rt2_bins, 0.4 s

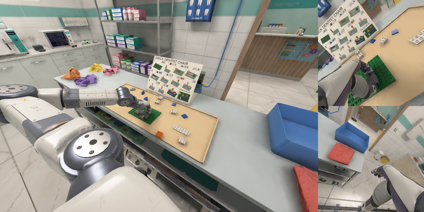R 349 -488 307, 0 0 -100, 100 0 0, 96, tips 15 -12 123, 21 106 124, 4 106 125, -13 107 122, -28 104 102. L 345 514 35, 3 -1 -100, -96 -26 -2, 25, tips 14 -28 124, 23 -68 125, 6 -68 125, -10 -43 56, -22 -41 51. Base. Head 52 39. Camera 101 64 517, 48 61 -63, 78 -62 0

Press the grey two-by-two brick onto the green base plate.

0 128 128 128 128 128 128 0 128 128 128 128 128 128 128 128 128 128 128 128 128 128 128 128 128 133 128 128 128 224 123 156 140 129 114 133 128 115 133 128 128 128 128 128 128 128 128 128 128 128
